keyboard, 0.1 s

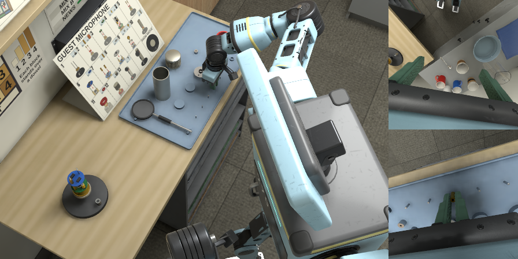R 83 1439 1011, 1 100 0, -49 1 -87, 9. L -2 1010 222, 0 100 0, 24 0 -97, 110. Base. Camera 1464, 1 87 49, 100 -1 0

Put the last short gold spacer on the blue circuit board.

R> r7 x9
